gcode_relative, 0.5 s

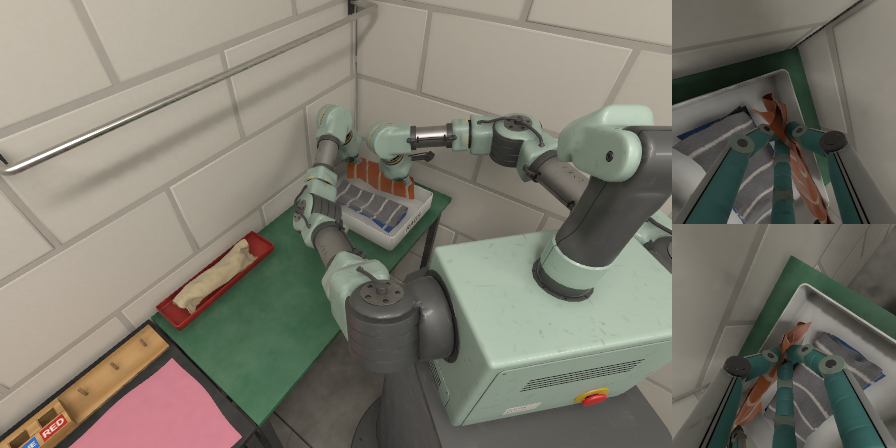R 619 -6 947, 38 -39 -84, -58 60 -55, 3, tips 0 -8 148, 10 6 148, -7 6 148. L 747 118 945, 45 -31 -84, 68 -48 55, 1, tips 0 11 148, 5 -5 148, -5 -5 148. Base. Camera -189 309 1625, 69 -9 -72, -16 -99 -3

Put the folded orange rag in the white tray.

T1 G91 G1 X-10.1 Y9.4 Z-6.9 A0.0 B0.1 C-0.5 S15.6
T2 G91 G1 X-11.2 Y8.8 Z-6.7 A-0.2 B0.4 C-0.5 S18.4
